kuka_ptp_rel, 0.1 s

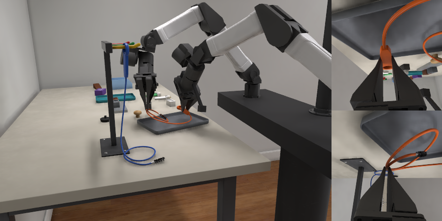R joints 4 41 76 50 50 -68, 528 -190 74, 13 65 -75, -97 22 2, 4. L joints 54 52 64 26 73 -20, 381 -199 53, 11 -65 -75, 98 18 0, 16. Camera 643 805 331, -18 -95 -26, -98 19 -3

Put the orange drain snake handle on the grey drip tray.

R: PTP_REL {A1 0.00, A2 0.08, A3 0.05, A4 -0.03, A5 -0.02, A6 -0.12}
R: GRIP(1.8)
L: PTP_REL {A1 0.00, A2 0.08, A3 0.06, A4 -0.04, A5 0.06, A6 0.00}
L: GRIP(13.3)
